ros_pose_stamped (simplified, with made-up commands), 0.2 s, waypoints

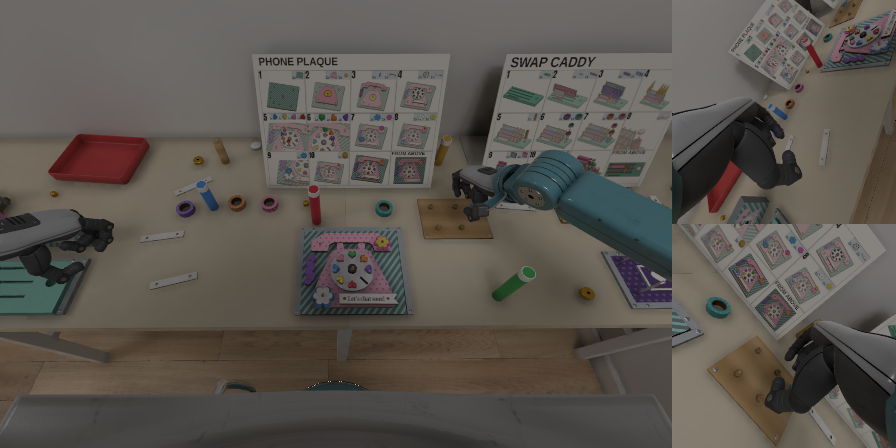R 519 -276 852, 0 0 -100, 98 20 0, 18, tips 17 24 106, 17 70 108, 6 44 74. L 338 387 953, 0 0 -100, -87 50 -1, 13, tips 17 -27 106, 18 -67 108, 6 -44 74. Base. Head 0 57. Camera 125 0 1388, 54 0 -84, 0 -100 0
right_pose: {position: {x: 0.5193, y: -0.2757, z: 0.8518}, orientation: {x: -0.632, y: -0.775, z: 0.001, w: 0.002}}
right_gripper: {position: 0.0184}
right_thumb: {thumb_x: 0.0167, thumb_y: 0.0236, thumb_z: 0.1063}
right_index: {index_x: 0.0170, index_y: 0.0702, index_z: 0.1076}
right_middle: {middle_x: 0.0064, middle_y: 0.0438, middle_z: 0.0745}
left_pose: {position: {x: 0.3376, y: 0.3868, z: 0.9527}, orientation: {x: -0.501, y: 0.865, z: -0.003, w: 0.001}}
left_gripper: {position: 0.0129}
left_thumb: {thumb_x: 0.0172, thumb_y: -0.0274, thumb_z: 0.1063}
left_index: {index_x: 0.0176, index_y: -0.0666, index_z: 0.1077}
left_middle: {middle_x: 0.0061, middle_y: -0.0439, middle_z: 0.0741}
base: {forward: 0.0000, left: 0.0000, turn_left: 0.000}
head: {pan: 0.000, tilt: 0.999}

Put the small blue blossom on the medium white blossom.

right_pose: {position: {x: 0.5443, y: -0.3172, z: 0.8476}, orientation: {x: -0.677, y: -0.736, z: -0.001, w: 0.000}}
right_gripper: {position: 0.0183}
right_thumb: {thumb_x: 0.0174, thumb_y: 0.0238, thumb_z: 0.1064}
right_index: {index_x: 0.0170, index_y: 0.0704, index_z: 0.1076}
right_middle: {middle_x: 0.0064, middle_y: 0.0439, middle_z: 0.0738}
left_pose: {position: {x: 0.3377, y: 0.3867, z: 0.9527}, orientation: {x: -0.501, y: 0.865, z: -0.003, w: 0.001}}
left_thumb: {thumb_x: 0.0171, thumb_y: -0.0273, thumb_z: 0.1063}
left_index: {index_x: 0.0175, index_y: -0.0666, index_z: 0.1076}
left_middle: {middle_x: 0.0060, middle_y: -0.0439, middle_z: 0.0742}
base: {forward: 0.0000, left: 0.0002, turn_left: 0.000}
